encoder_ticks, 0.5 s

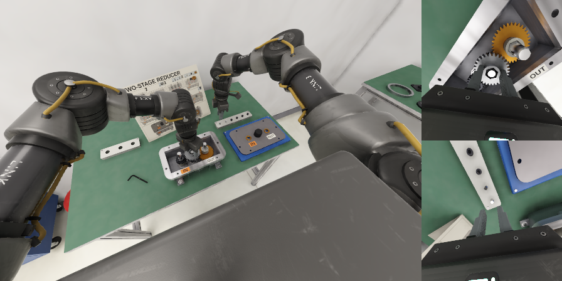R joints 93 23 -124 66 -61 16 54, 627 -298 90, -1 0 -100, -99 15 1, 25. L joints 92 -14 -115 80 -64 6 127, 461 -75 90, 0 -1 -100, -85 -53 0, 36. Torso joints 804. Base. Camera 117 -28 669, 52 -22 -82, -38 -92 0
3111,2311,637,2797,1352,2228,2664,25,3098,1888,736,2962,1315,2121,3497,36,804,0,0,2048

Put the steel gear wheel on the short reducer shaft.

3111,2311,637,2798,1351,2228,2665,25,3082,1884,726,2948,1321,2113,3488,0,805,0,0,2048
